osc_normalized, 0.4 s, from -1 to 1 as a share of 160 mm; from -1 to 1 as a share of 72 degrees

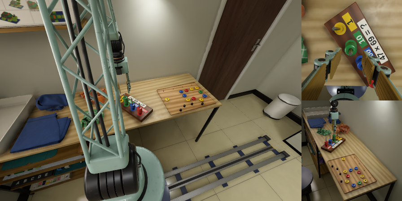R -54 -567 195, 0 -1 -100, -99 13 0, 54. Base. Head -108 44. Camera -45 132 727, -22 -69 -69, -95 31 0

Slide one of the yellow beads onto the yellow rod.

[-0.489, 0.035, -0.018, -0.002, -0.001, -0.183, 0.38, 0.000, 0.000, 0.000, 0.000, 0.000]
